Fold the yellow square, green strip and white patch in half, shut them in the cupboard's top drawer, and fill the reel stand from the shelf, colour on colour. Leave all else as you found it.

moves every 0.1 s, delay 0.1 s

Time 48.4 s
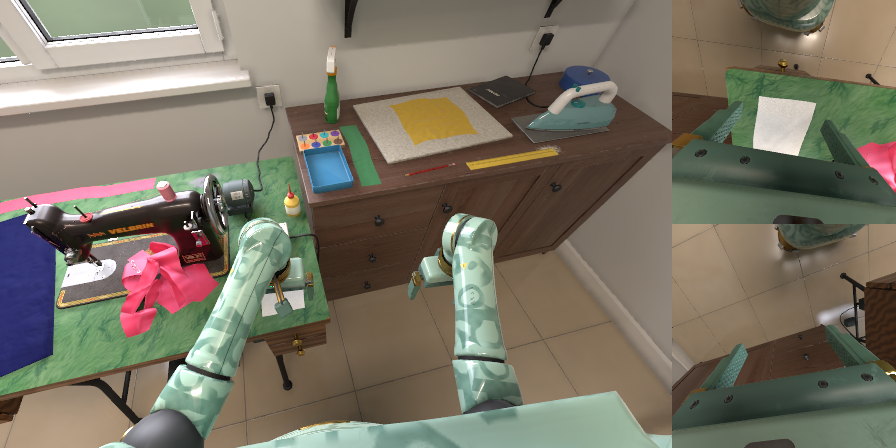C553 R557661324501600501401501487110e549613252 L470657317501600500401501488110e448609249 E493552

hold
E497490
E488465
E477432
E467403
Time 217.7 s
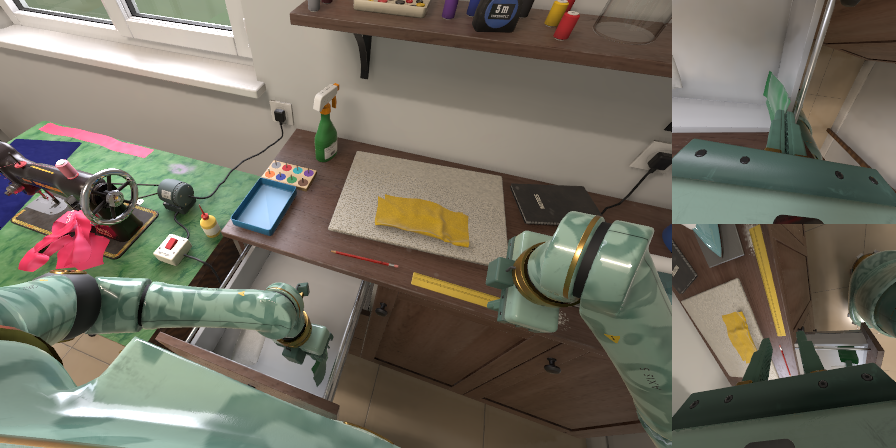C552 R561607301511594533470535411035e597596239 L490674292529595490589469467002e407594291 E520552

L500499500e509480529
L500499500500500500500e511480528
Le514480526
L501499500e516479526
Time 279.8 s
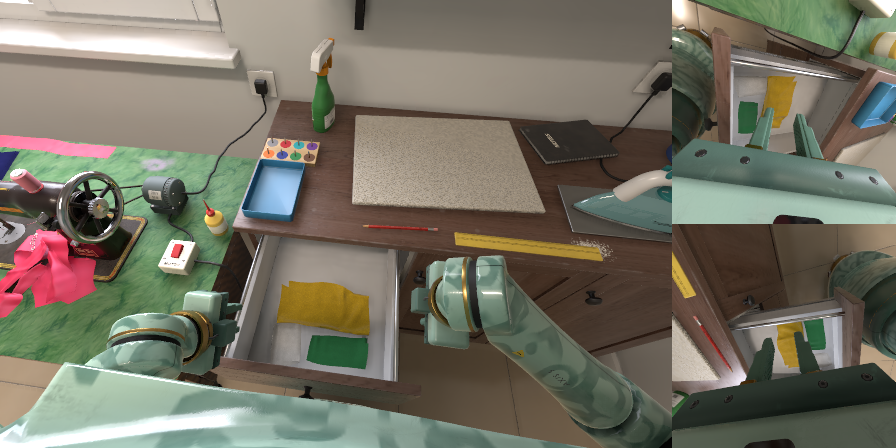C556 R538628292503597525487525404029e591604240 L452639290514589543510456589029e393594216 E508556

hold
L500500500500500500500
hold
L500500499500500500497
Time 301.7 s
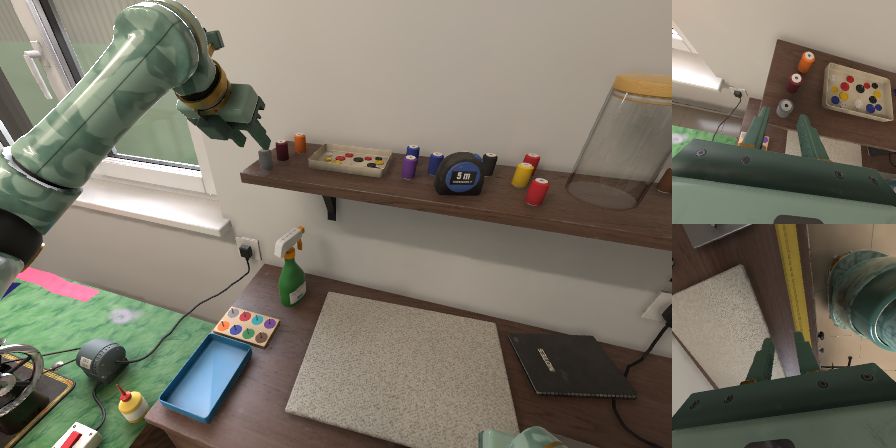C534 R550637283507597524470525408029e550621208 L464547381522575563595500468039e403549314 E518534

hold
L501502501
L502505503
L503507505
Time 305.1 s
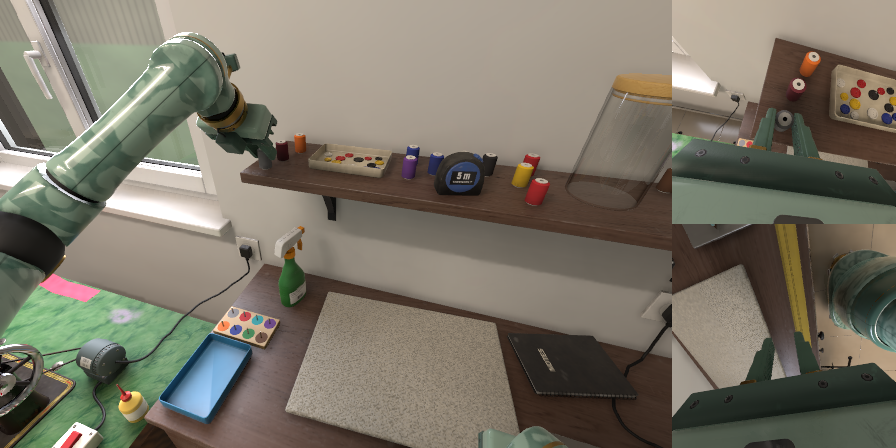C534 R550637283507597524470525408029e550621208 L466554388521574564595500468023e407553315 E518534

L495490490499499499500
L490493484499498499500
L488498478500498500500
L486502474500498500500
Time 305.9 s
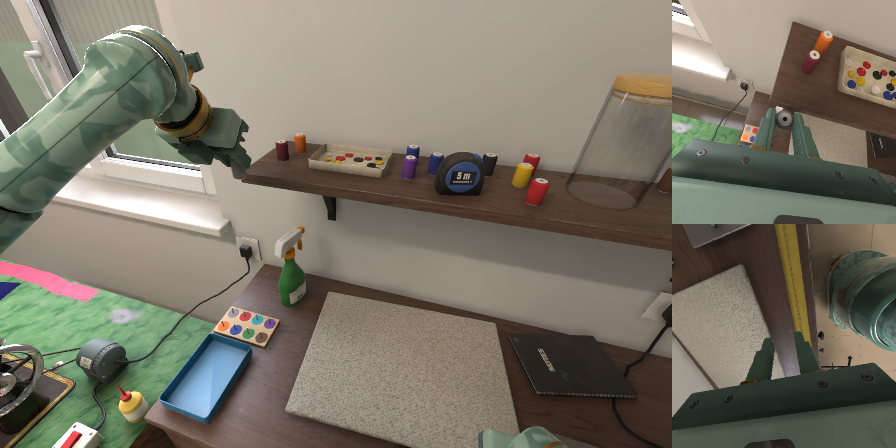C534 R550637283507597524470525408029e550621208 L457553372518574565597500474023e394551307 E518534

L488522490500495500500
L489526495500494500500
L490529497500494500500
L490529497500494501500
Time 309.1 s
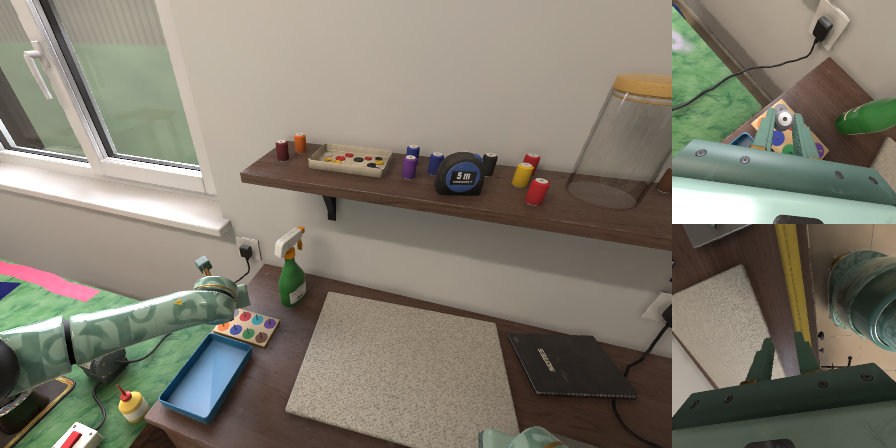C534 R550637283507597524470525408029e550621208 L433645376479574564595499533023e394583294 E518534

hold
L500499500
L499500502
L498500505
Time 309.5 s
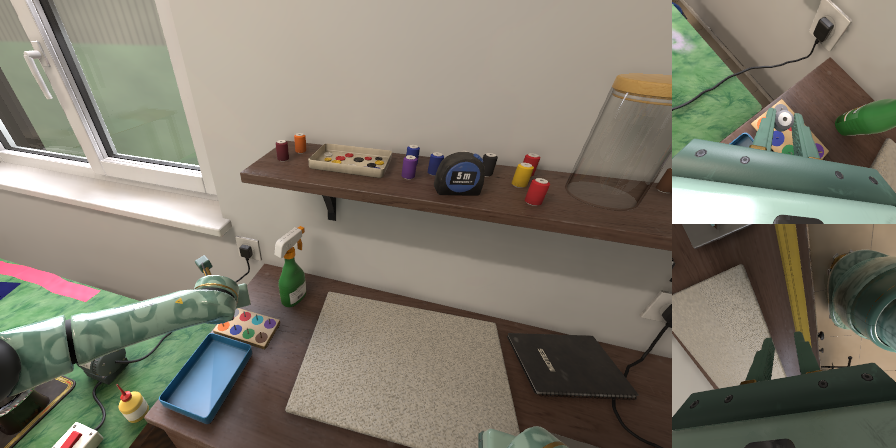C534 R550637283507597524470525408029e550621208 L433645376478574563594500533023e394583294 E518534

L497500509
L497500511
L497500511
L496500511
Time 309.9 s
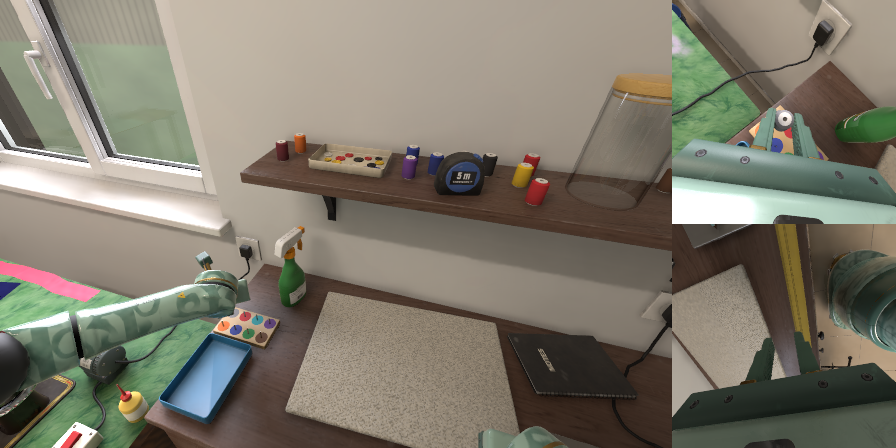C534 R550637283507597524470525408029e550621208 L432645380478574563594500533023e396583295 E518534

L496502510500501501500
L497503508
L499506505
L499509502
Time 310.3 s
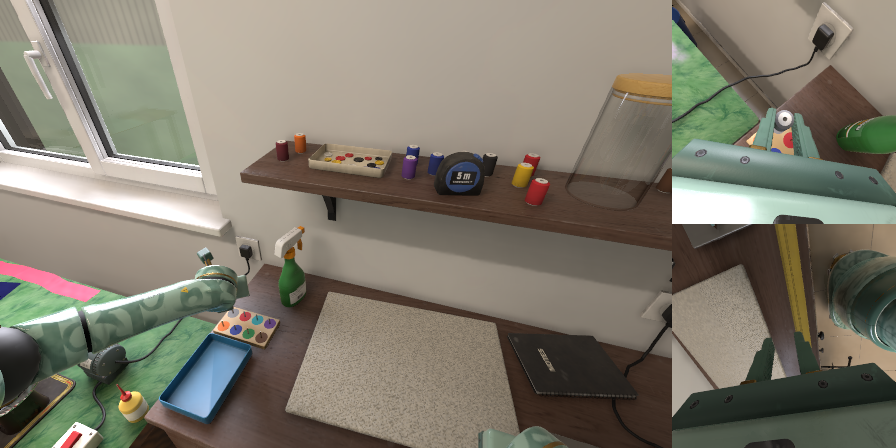C534 R550637283507597524470525408029e550621208 L430647385478574563595500532023e398583297 E518534

L499509500
L500507500
hold
hold
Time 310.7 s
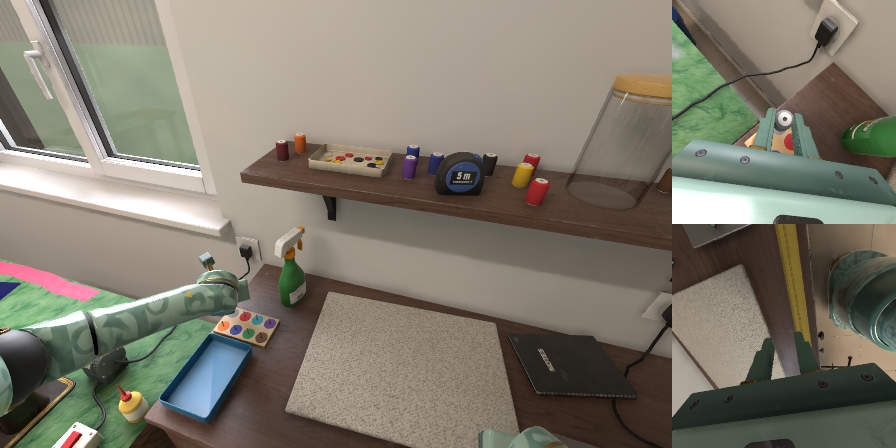C534 R550637283507597524470525408029e550621208 L430651385478574563595500532023e399584297 E518534

hold
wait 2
L500501500
hold
L499502499501499500500
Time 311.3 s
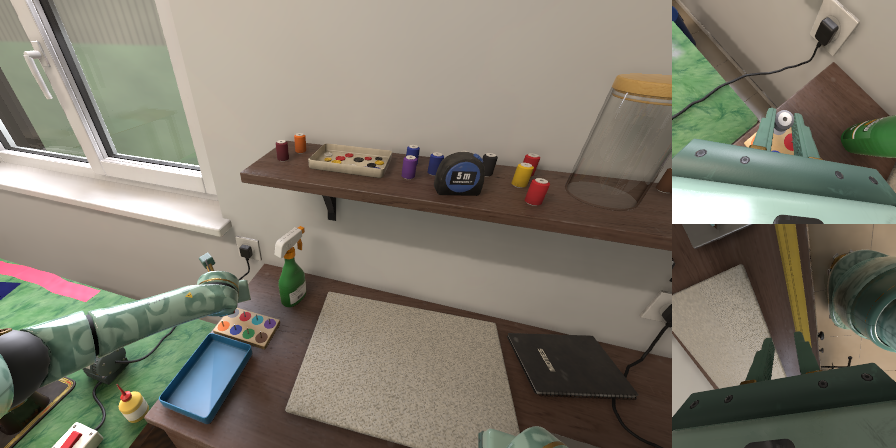C534 R550637283507597524470525408029e550621208 L430651385478574563595500532023e400585297 E518534

L499503499
L500504499
L500504500
L500504500
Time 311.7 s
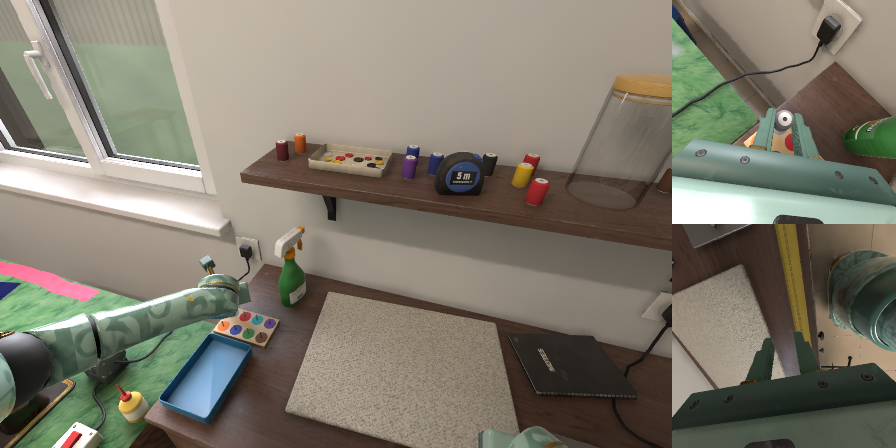C534 R550637283507597524470525408029e550621208 L430652385477574564594500533023e400585297 E518534

L500504499
L500504499
L500503500
L500504500
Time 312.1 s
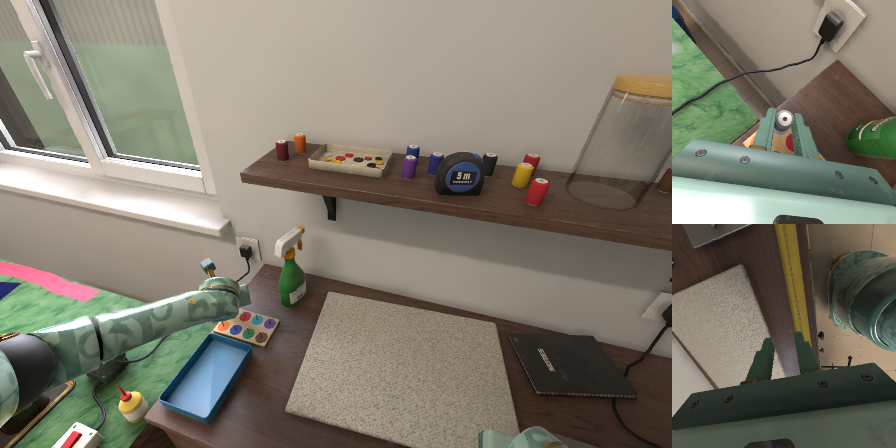C534 R550637283507597524470525408029e550621208 L430654385477574564594500533023e401586297 E518534

L500504499
L500504499
L500503500
L500502500
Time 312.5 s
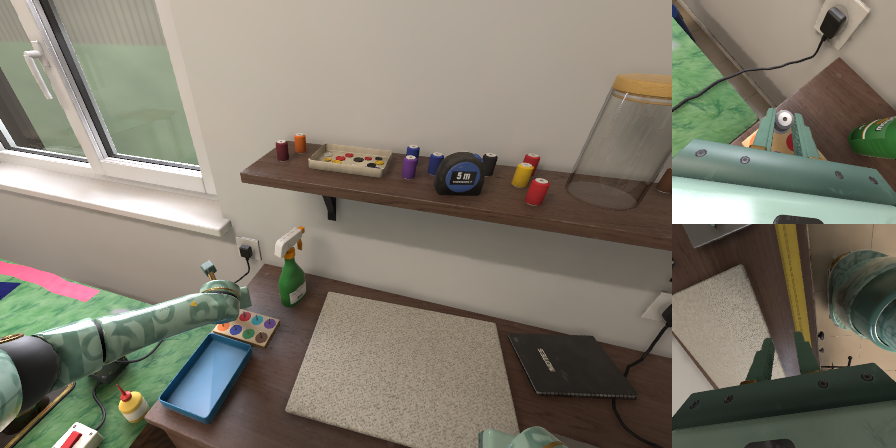C534 R550637283507597524470525408029e550621208 L430656385477574564594500533023e402587297 E518534

L500501500
hold
hold
hold
L500500499500500500510
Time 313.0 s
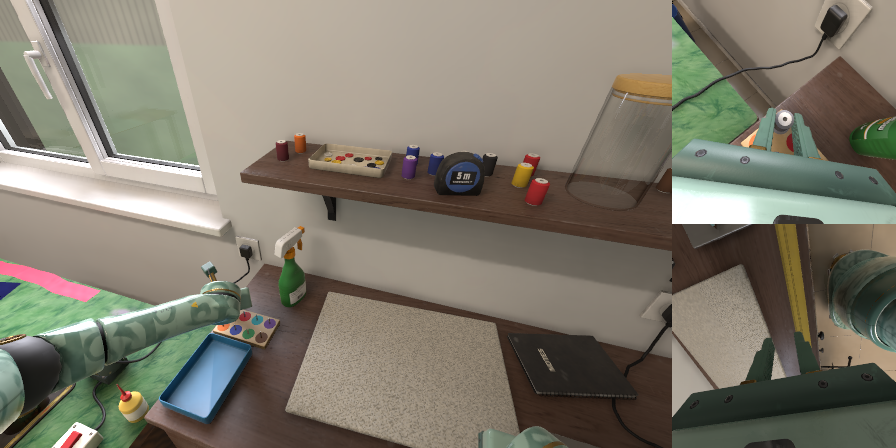C534 R550637283507597524470525408029e550621208 L430657385477574564594500533023e402587297 E518534

L500500499500500500508
hold
hold
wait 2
L500497499
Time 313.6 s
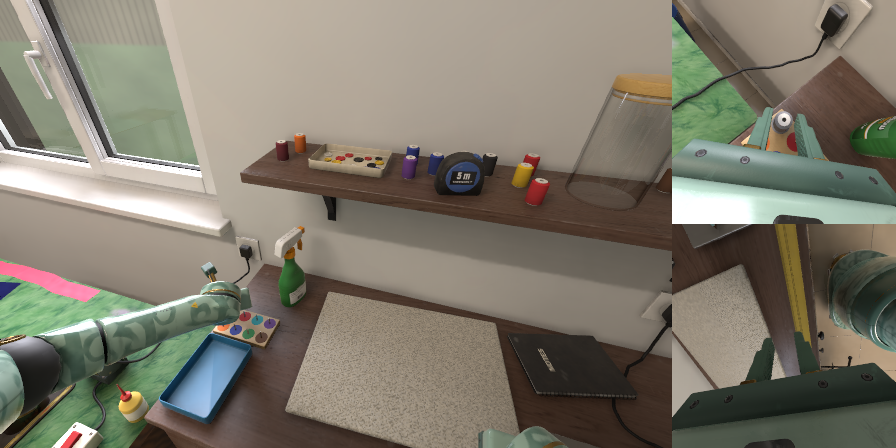C534 R550637283507597524470525408029e550621208 L430657385477574564594500533031e402587297 E518534

L501493497
L502489495
L503485492
L504480489500500500503
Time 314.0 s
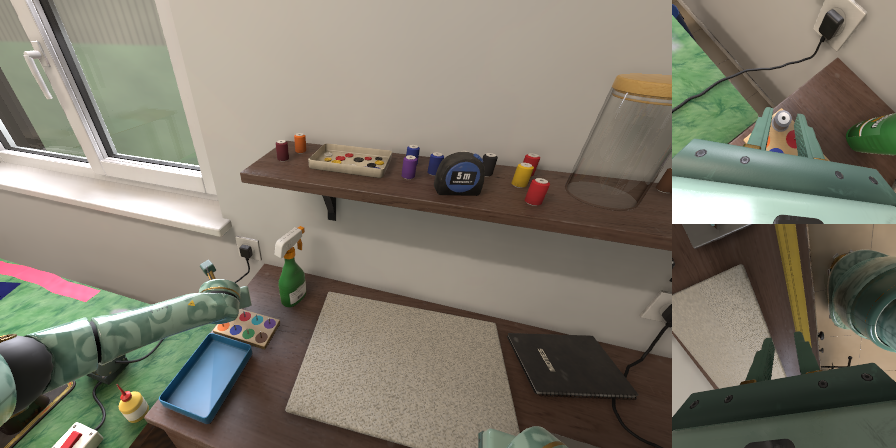C534 R550637283507597524470525408029e550621208 L431653383477574564594500533031e400586296 E518534

L505475487
L504478489
L502489495
hold
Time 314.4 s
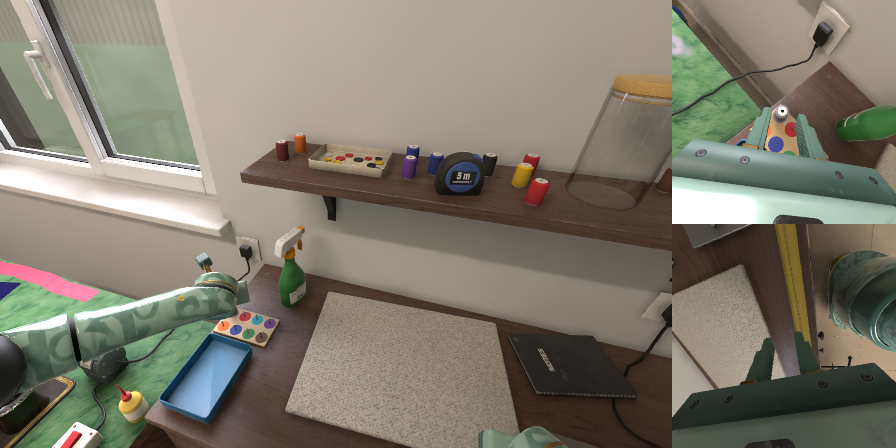C534 R550637283507597524470525408029e550621208 L432644379478574564594500533034e395583295 E518534

hold
hold
L500499499
hold
hold
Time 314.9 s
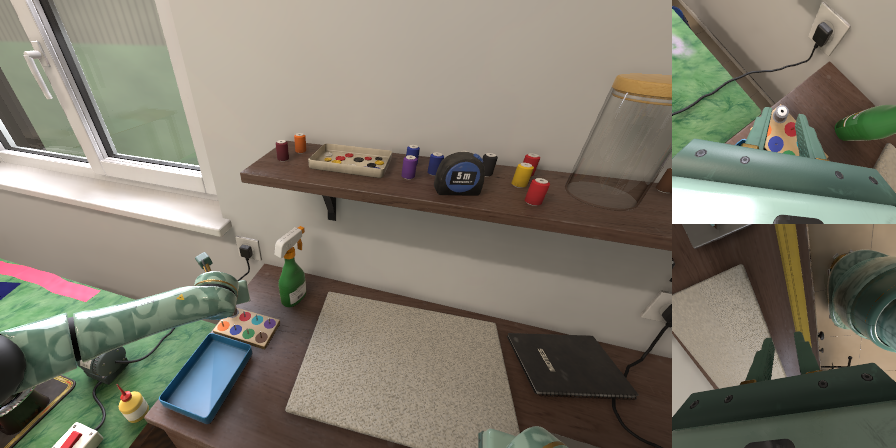C534 R550637283507597524470525408029e550621208 L432644379477574564594500533034e395583295 E518534

hold
L501496499
L503492497500501500500
L505484494500503500500
L507477492500504500500
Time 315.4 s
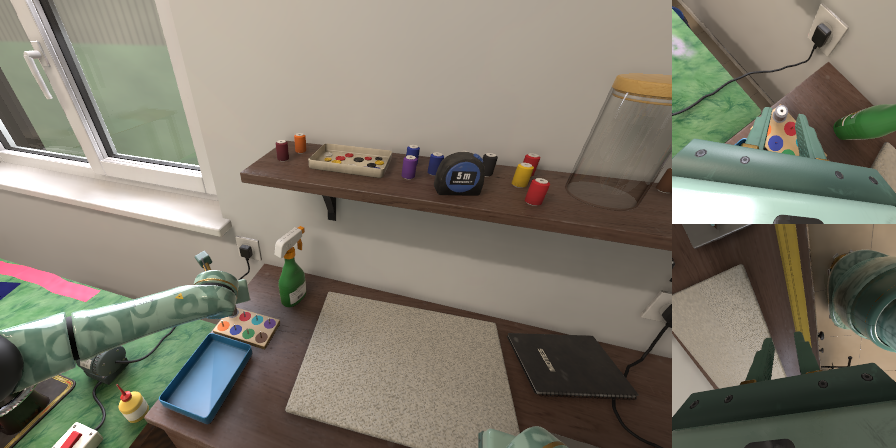C534 R550637283507597524470525408029e550621208 L433643378478574564595500533034e394582295 E518534

L508472491500505500500
L510469489499506500500
L511467489499506500500
L510467489499506499500
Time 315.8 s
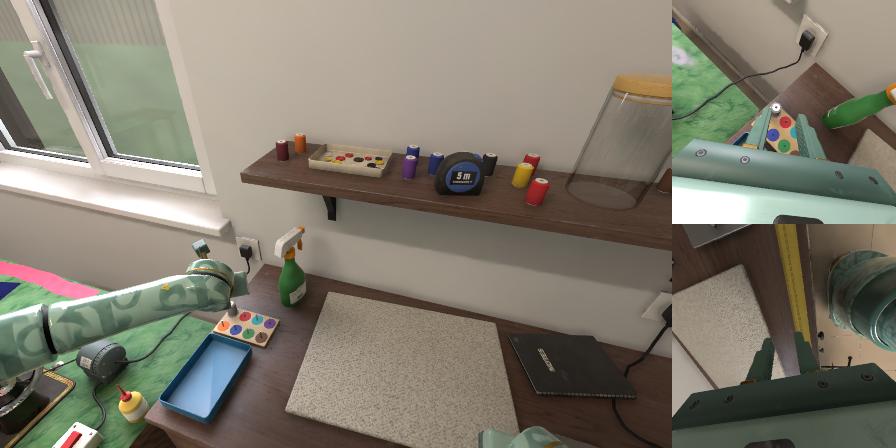C534 R550637283507597524470525408029e550621208 L436631374483574565597500525034e390577294 E518534

L510467489500506499500
L511467489500506500500
L511467490499506500500
L510466491499506500500
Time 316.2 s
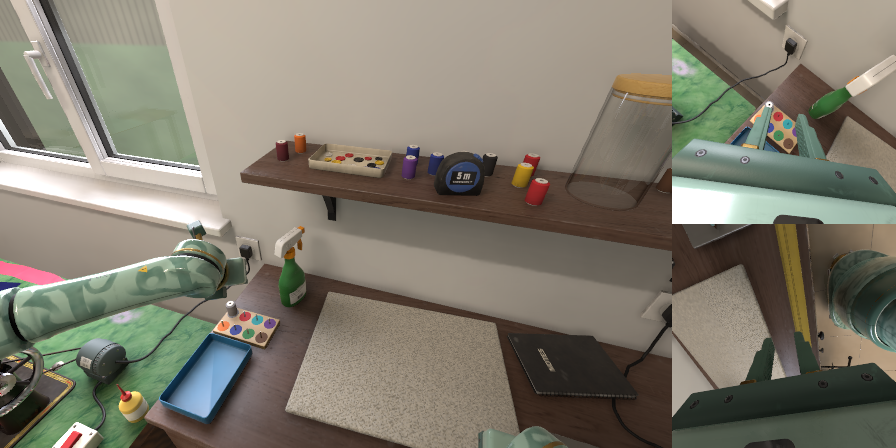C534 R550637283507597524470525408029e550621208 L441617369489574566599500516034e386571293 E518534

L510466493500506500500
L510465495500506500500
L511465497500506500500
L511465498499506500500
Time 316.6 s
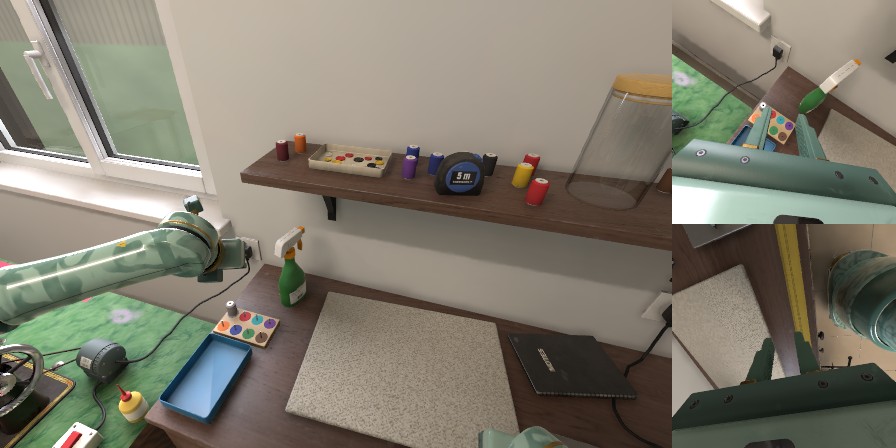C534 R550637283507597524470525408029e550621208 L445602366495574567600500507034e384566294 E518534

L510465499499506500500
L510464499500506500500
L510464498500506500500
L510464498500506500500
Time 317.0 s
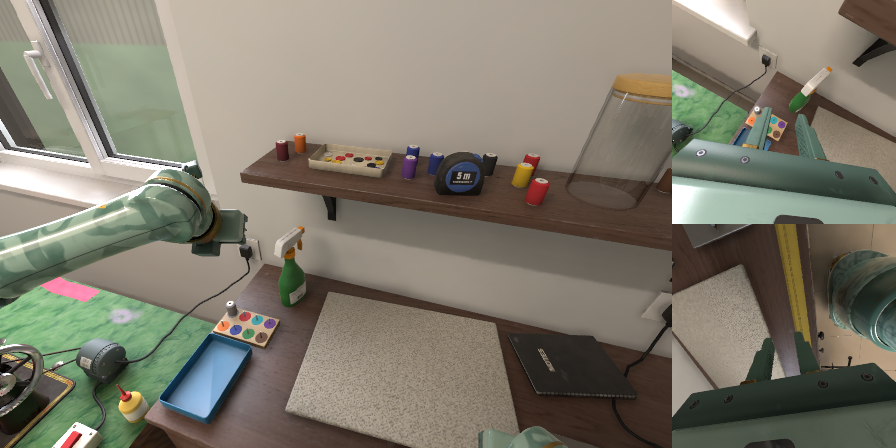C534 R550637283507597524470525408029e550621208 L449587365501574567600500498034e385561297 E518534

L510465499500506499500
L510465499500507499500
L510465498500507500500
L511465498500506500500
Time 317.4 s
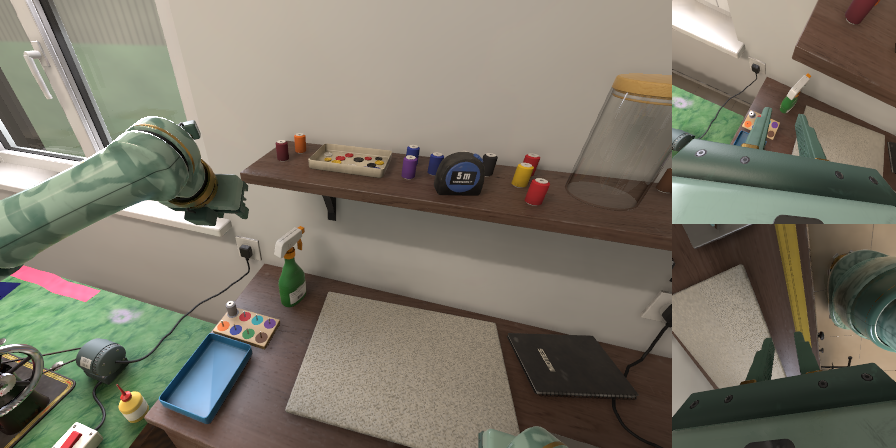C534 R550637283507597524470525408029e550621208 L454571364509574566599500488034e387557300 E518534

L512465501500506500500
L512467504500506500500
L512470509500505500500
L513471514500505500500
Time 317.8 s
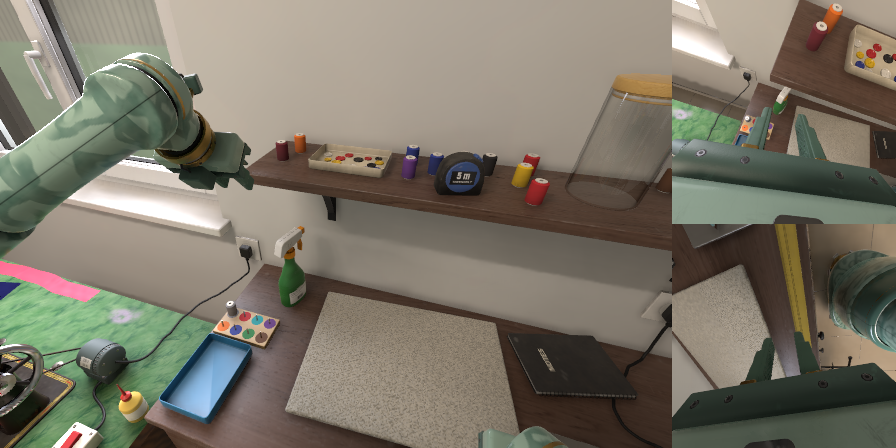C534 R550637283507597524470525408029e550621208 L459557365514574565598500478034e392552306 E518534

L514472517500505500500
L514474518500504500500
L514477521501503500500
L514482523501503499500
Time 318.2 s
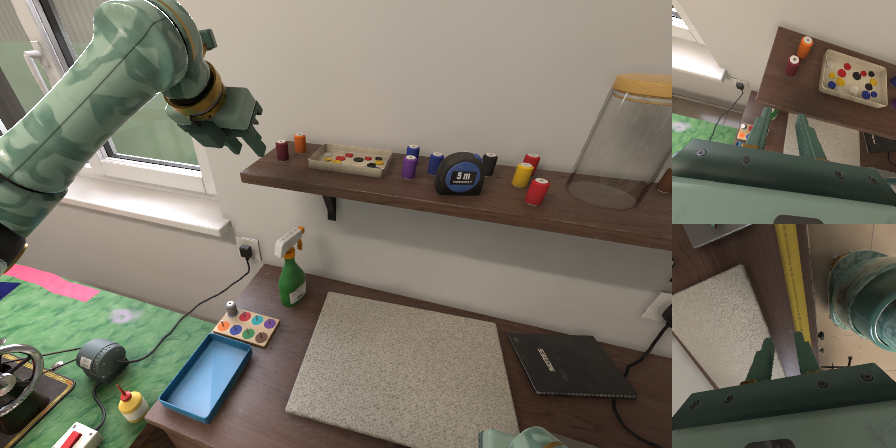C534 R550637283507597524470525408029e550621208 L465545372519575563596500471034e402547313 E518534

L513490527
L512496530501501500504
L512501532
L512503533501500500504
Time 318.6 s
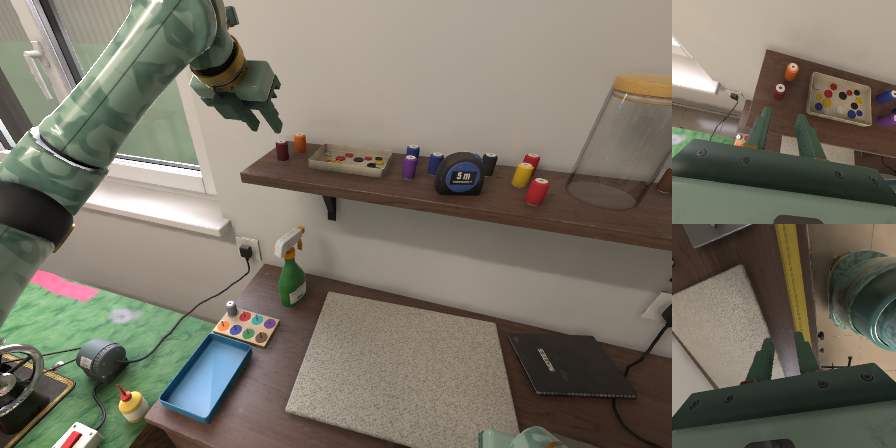C534 R550637283507597524470525408029e550621208 L471540384521575563595500468036e413545318 E518534

L511505533
L510507531
L508510526
L506511521
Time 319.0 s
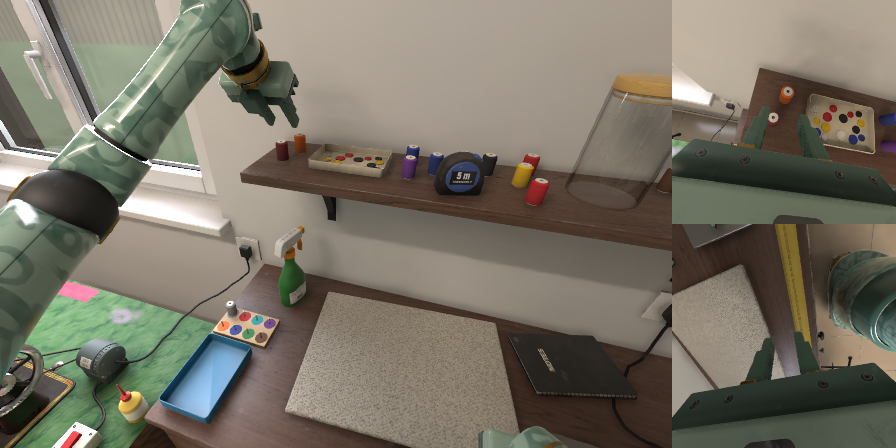C534 R550637283507597524470525408029e550621208 L476542398522575562595500468040e424544322 E518534

L504511514
L502508507
L500505503
hold
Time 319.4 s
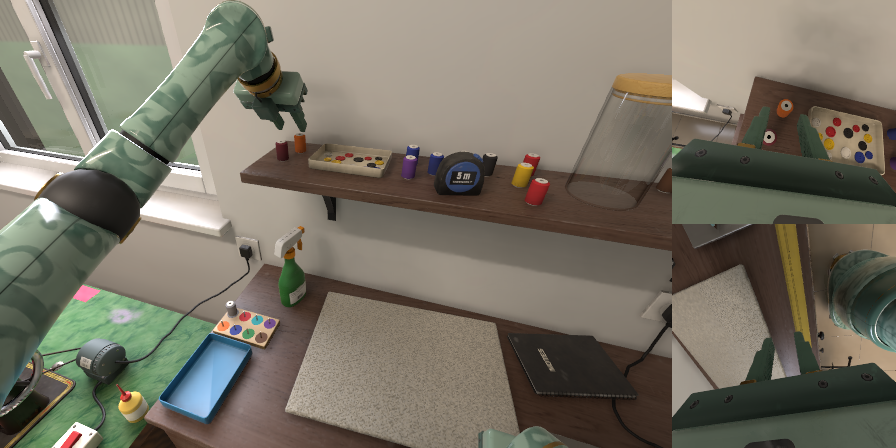C534 R550637283507597524470525408029e550621208 L478546404522575563595500468040e429545323 E518534

hold
L500499499
L500500500
L501503502
L502506504
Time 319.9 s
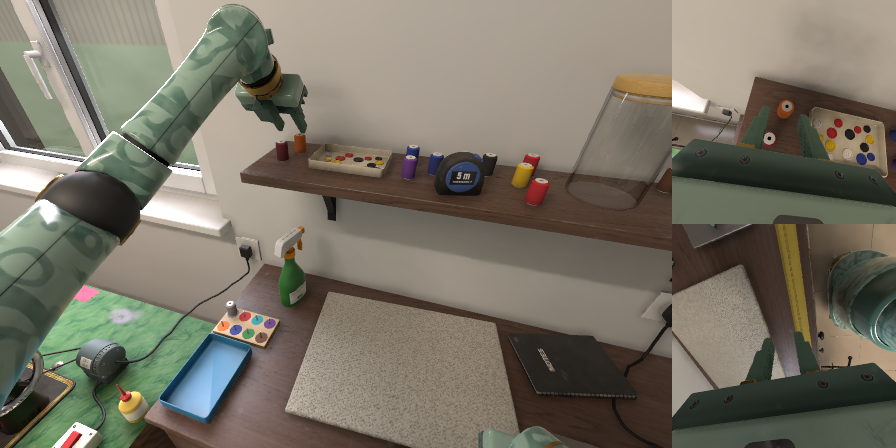C534 R550637283507597524470525408029e550621208 L478547405522575563595500468040e429546323 E518534

L504508507
L504510508
L504511508501500500500
L503510508
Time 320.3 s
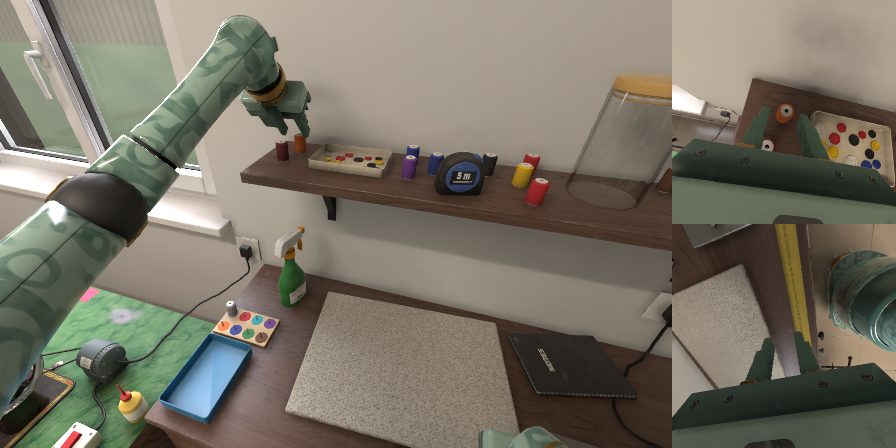C534 R550637283507597524470525408029e550621208 L480550408522575563595500468040e431546323 E518534

L503509507
L503507505
L502503503
hold
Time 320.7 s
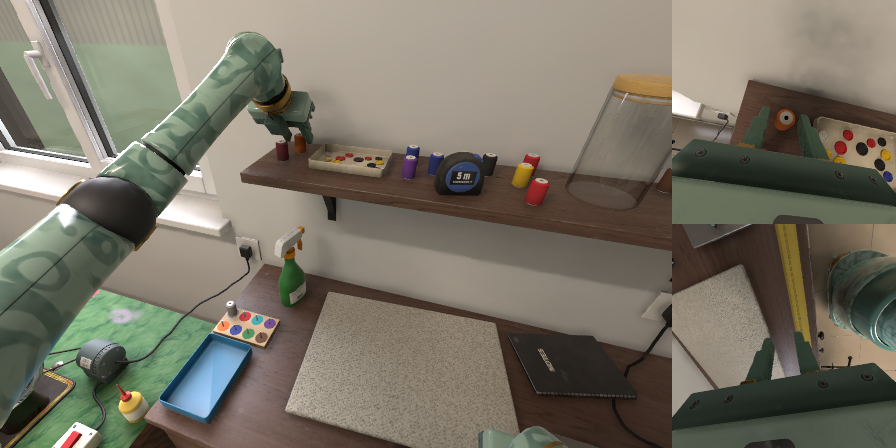C534 R550637283507597524470525408029e550621208 L481554411522574563595500468040e433548323 E518534

L500499499
hold
L500500500500500501493
hold
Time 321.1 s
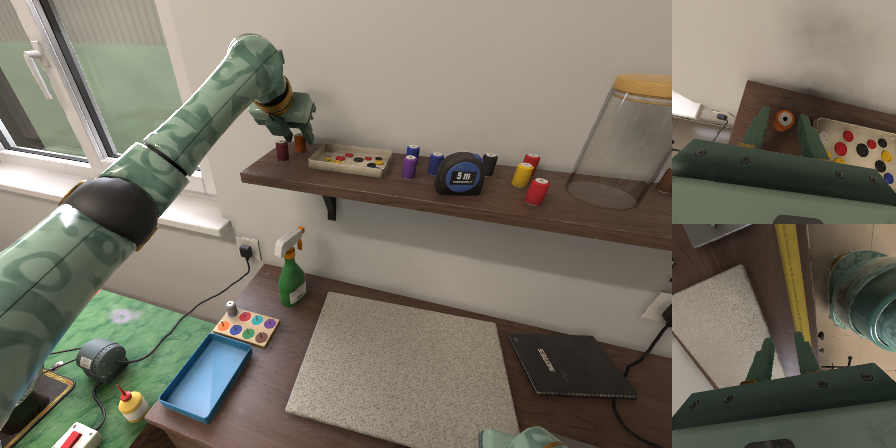C534 R550637283507597524470525408029e550621208 L481555411522574564595500468040e433548323 E518534

L500499499500500500493
L500499499500500500493
L500499499500500500493
L500499500500500500493
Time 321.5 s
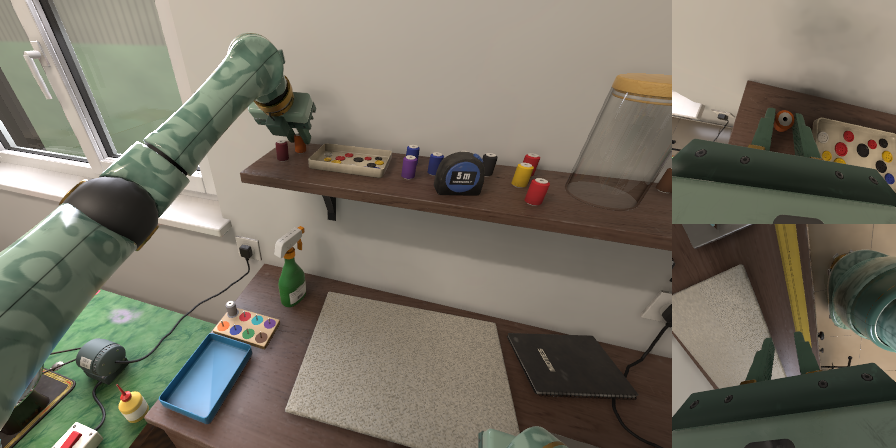C534 R550637283507597524470525408029e550621208 L481555411521574563595500468026e433548323 E518534

hold
hold
L500500499500500500493
L500500499500500500504
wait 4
L500496499
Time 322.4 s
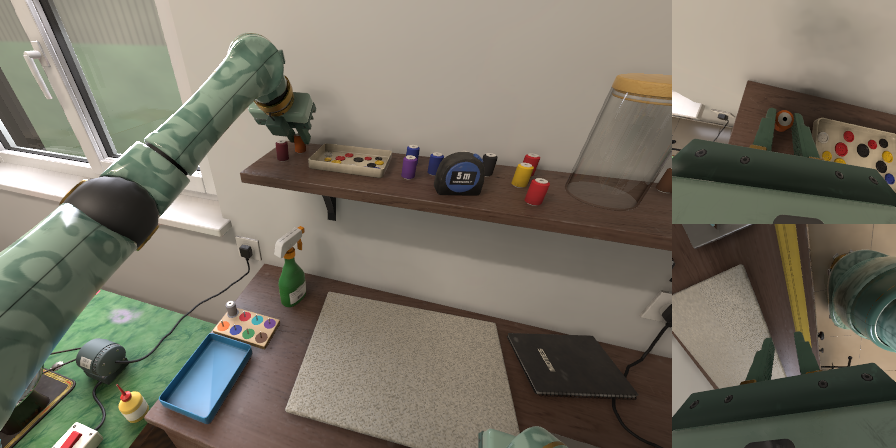C534 R550637283507597524470525408029e550621208 L481555411521574563595500468023e433547323 E518534

L500492499
L500485499
L500479499
L499476497500500499500
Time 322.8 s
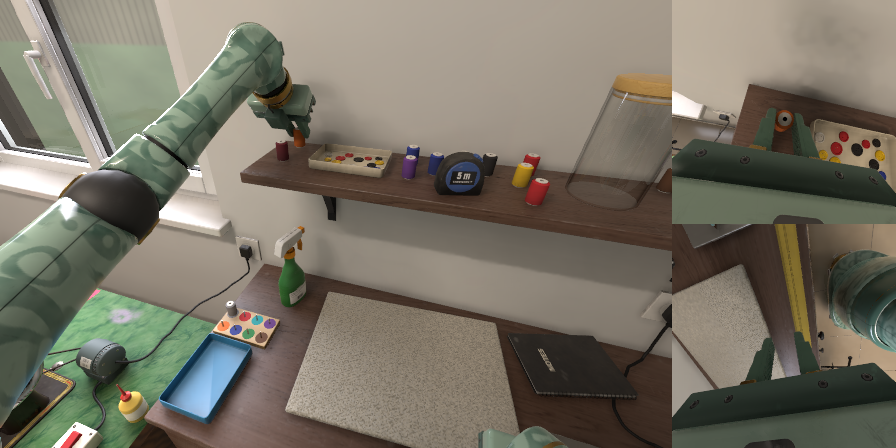C534 R550637283507597524470525408029e550621208 L481550411521574563595500468023e434545323 E518534

L498476494
L494481488
L491488482
L488494477
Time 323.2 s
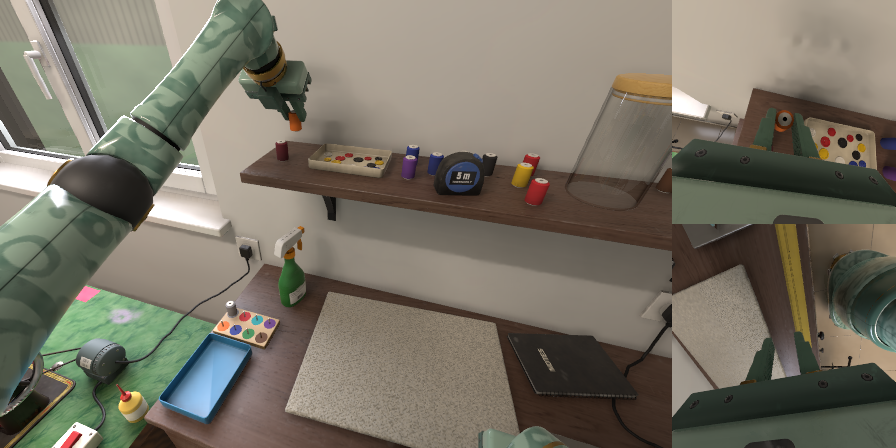C534 R550637283507597524470525408029e550621208 L479541407522574564595500468023e434541323 E518534

L487498474
L487500473
L487500472
L486500472
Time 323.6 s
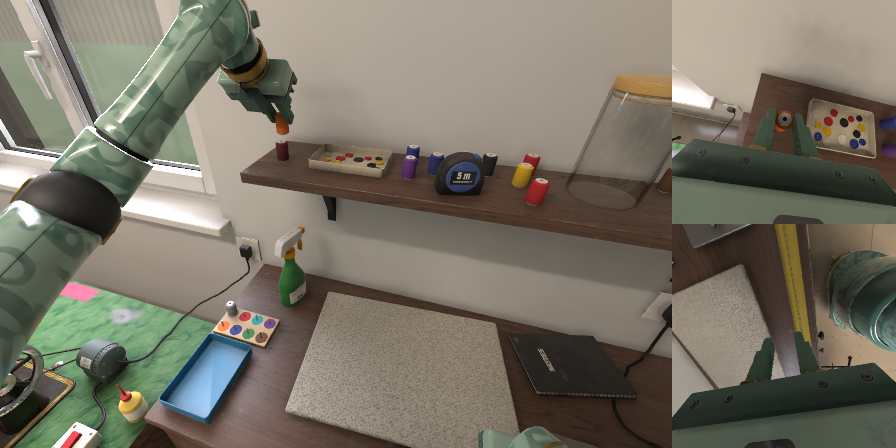C534 R550637283507597524470525408029e550621208 L474540396522574564595500468023e423545322 E518534

L486501473499500500500
L486503473499499500500
L485506473499498500500
L485508474499498500500
